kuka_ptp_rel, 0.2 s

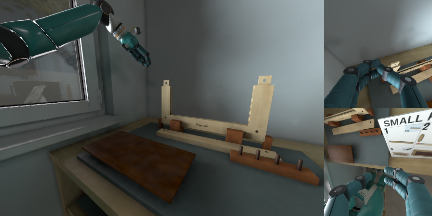R joints 85 60 -28 87 109 -115 138, 450 -210 337, -6 37 -93, 12 -92 -37, 25, tips 0 -22 145, 12 21 147, -12 20 147. L joints 57 80 -10 84 82 -73 89, 596 457 362, 78 -17 -60, -24 -97 -4, 0, tips 0 6 145, 12 -3 146, -12 -3 146. Torso joints 483. Base. Head 37 10. Camera 182 56 235, 79 59 -18, 60 -80 0

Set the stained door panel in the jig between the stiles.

R: PTP_REL {A1 0.05, A2 -0.02, A3 -0.01, A4 0.10, A5 0.03, A6 0.01, A7 0.14}
R: GRIP(25.5)
L: PTP_REL {A1 4.57, A2 -3.88, A3 -3.04, A4 -1.06, A5 -2.04, A6 -0.75, A7 0.11}
SET_base({forward -1.8, left 7.6, turn_left 1.99})
